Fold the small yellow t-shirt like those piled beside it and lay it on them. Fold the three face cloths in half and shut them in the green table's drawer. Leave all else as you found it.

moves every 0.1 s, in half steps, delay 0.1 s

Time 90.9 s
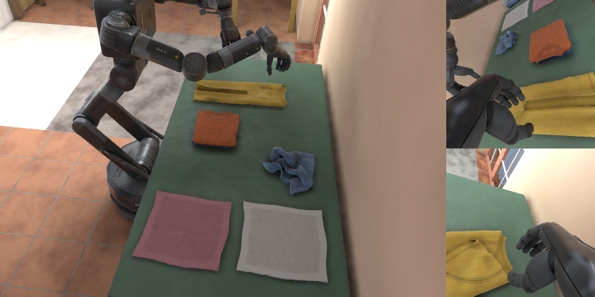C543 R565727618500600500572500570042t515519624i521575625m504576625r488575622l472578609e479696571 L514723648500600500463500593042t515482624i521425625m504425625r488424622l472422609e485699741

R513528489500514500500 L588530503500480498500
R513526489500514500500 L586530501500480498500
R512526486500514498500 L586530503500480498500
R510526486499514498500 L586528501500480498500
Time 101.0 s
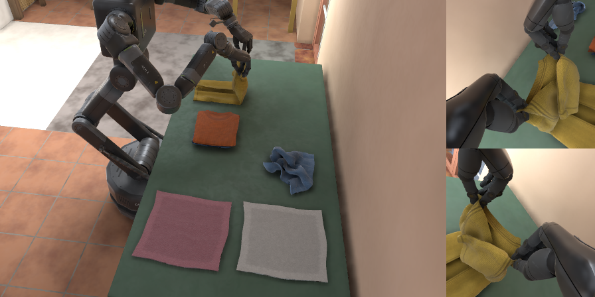C543 R527728615512599505591487540000t513540624i521549625m504550626r487546622l472549609e456716546 L530728650511599492422514561000t515461624i522449626m504450627r488453622l472451610e482705741

hold
L498498500
hold
R496498499
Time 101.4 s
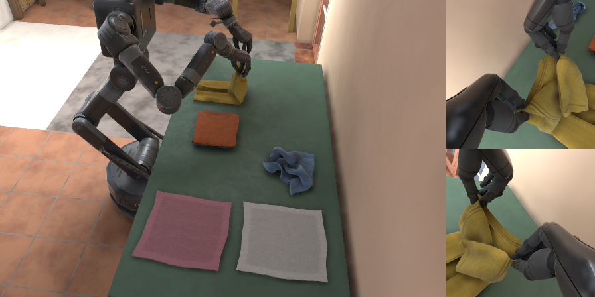C543 R528728615512599505591487540000t513540624i521549625m504550626r487546622l472549609e456716546 L530728650511599492422514561000t515461624i522449626m504450627r488453622l472451610e482705741

hold
hold
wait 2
R479500501500500498500 L479500501499500498500
R460504503503500495500 L460504503
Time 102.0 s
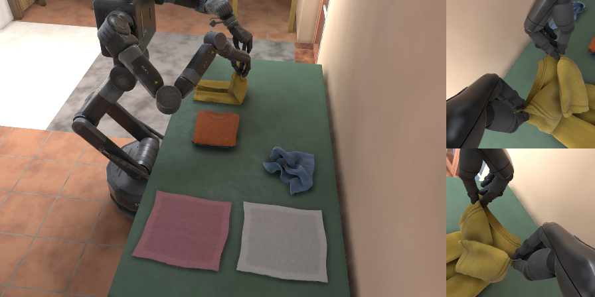C543 R526728615513599505591487540000t513540624i521549625m504550626r487546622l472549609e455717546 L529728650511599491422514561000t515461624i522449626m504450627r488453622l472451610e482705742

R448506504503502495500 L448506504497500495500
R446508503503500495500 L448508504497500495500
R448520502503500495500 L450518504497500497500
R450532502 L450530504497502497500
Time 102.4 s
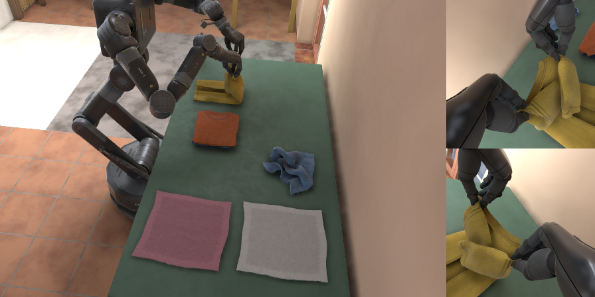C543 R517729616516598507590482540000t513540624i521549625m504550626r487546622l472549609e450720543 L521729651514598489423518561000t515461624i522449626m504450627r488453622l472451610e479707745

R450538502503498497500 L450538504497502497500
R450536504 L448538504497502497500e470520521
R450536504501498496500 L448538504497502497500e470518520
R450536504501498494500 L450536502497502495500e467520517
